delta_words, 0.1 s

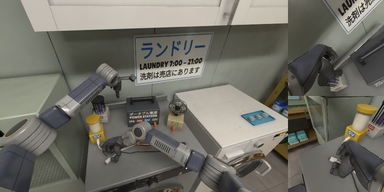R -170 593 323, -30 86 -42, -81 0 58, 15, tips 17 26 106, 17 68 108, 6 44 75, -10 40 66, -21 39 60. L -147 396 606, -5 98 18, 6 18 -98, 44, tips 15 -17 125, 21 -77 125, 4 -76 126, -12 -77 121, -28 -79 109. Base. Camera 1462, 0 57 82, 100 0 0

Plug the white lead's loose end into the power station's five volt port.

R left 2 down 11 near 2 cw 3 open 1t501499500i500500500m500500500r500500500l500500500 L right 0 close 1t500500500i500500500m500500500r500500500l500500500 B500500500
